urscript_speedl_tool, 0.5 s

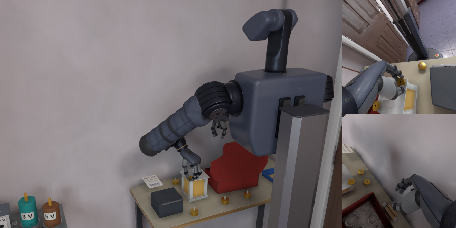R 259 681 1632, 0 100 0, -72 0 70, 29, tips 15 25 125, 24 69 126, 6 69 125, -10 40 66, -21 39 60. L 99 806 1414, 0 100 0, -86 0 52, 16, tips 15 -31 124, 24 -63 125, 6 -62 125, -10 -42 57, -22 -42 51. Camera 1721, 0 33 95, 100 0 0

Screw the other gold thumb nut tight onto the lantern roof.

speedl(in_tool([0.000, 0.000, 0.000, 0.00, 0.00, 0.00]), a=5) # right
rq_move(177) # right
set_thumb([0.000, 0.000, 0.000]) # right
set_index([0.000, 0.000, 0.000]) # right
set_middle([0.000, 0.000, 0.000]) # right
set_ring([0.000, 0.000, 0.000]) # right
set_little([0.000, 0.000, 0.000]) # right
speedl(in_tool([-0.001, 0.000, -0.002, 0.01, 0.01, 0.76]), a=5) # left
rq_move(252) # left
set_thumb([0.000, 0.011, 0.004]) # left
set_index([0.001, -0.004, 0.003]) # left
set_middle([-0.001, -0.005, 0.002]) # left
set_ring([0.001, -0.002, -0.002]) # left
set_little([0.000, 0.000, 0.000]) # left
